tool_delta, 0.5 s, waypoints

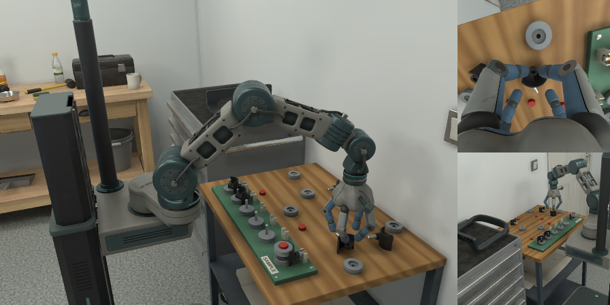R 312 643 934, 0 100 0, -77 0 64, 51, tips 0 -25 158, 24 0 158, 0 45 157, -46 0 158. Base. Camera 714, -1 39 92, 100 3 0

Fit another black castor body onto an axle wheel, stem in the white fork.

R498501537500500499501i501500500m500500500r500500500 B500500500
